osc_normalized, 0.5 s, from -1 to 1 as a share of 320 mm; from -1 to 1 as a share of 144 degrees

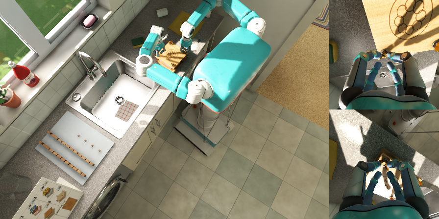R 368 -52 110, 1 0 -100, 11 99 0, 22, tips 0 -18 123, 17 0 123, 0 18 123, -18 0 123. L 495 92 110, 1 0 -100, -80 -61 -1, 22, tips 0 18 123, 18 0 123, 0 -18 123, -18 0 124. Base. Camera -202 727 1438, 26 -24 -93, -73 -68 -3

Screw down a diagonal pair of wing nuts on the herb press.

[-0.001, -0.001, -0.025, -0.001, 0.000, 0.267, 0.65, 0.000, 0.000, 0.000, 0.000, 0.000, 0.000, 0.000, 0.000, 0.000, 0.000, 0.000, 0.000, -0.001, 0.001, -0.023, -0.003, 0.000, 0.149, 0.65, 0.000, 0.000, 0.000, 0.000, 0.000, 0.000, 0.000, 0.000, 0.000, 0.000, 0.000, 0.000, 0.000, 0.000, 0.000]
